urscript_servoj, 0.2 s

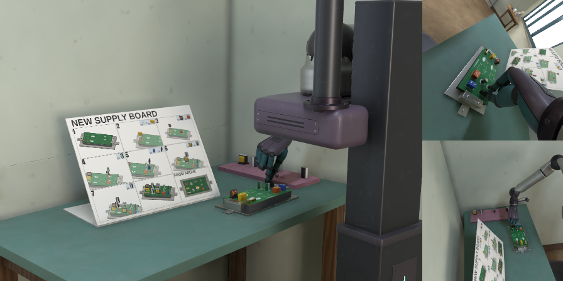R joints 76 90 54 86 -34 55 -126, 435 -163 60, 20 11 -97, -16 98 7, 0, tips 15 39 124, 16 53 126, 7 44 74, -10 40 66, -21 39 59. Torso joints 866. Base. Camera -822 1010 513, 78 -59 -20, -60 -80 0
servoj([1.3274, 1.5677, 0.9431, 1.5081, -0.5924, 0.9596, -2.1972])
rq_move(255)
set_thumb([0.015, 0.039, 0.124])
set_index([0.016, 0.053, 0.126])
set_middle([0.007, 0.044, 0.074])
set_ring([-0.010, 0.040, 0.066])
set_little([-0.021, 0.039, 0.059])
set_torso([0.866])
set_base([0.000, 0.000, 0.0000])

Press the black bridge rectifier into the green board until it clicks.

servoj([1.3191, 1.6031, 0.9306, 1.4695, -0.5955, 0.9657, -2.2234])
set_thumb([0.016, 0.045, 0.123])
set_index([0.017, 0.047, 0.124])
set_base([0.000, 0.000, 0.0001])
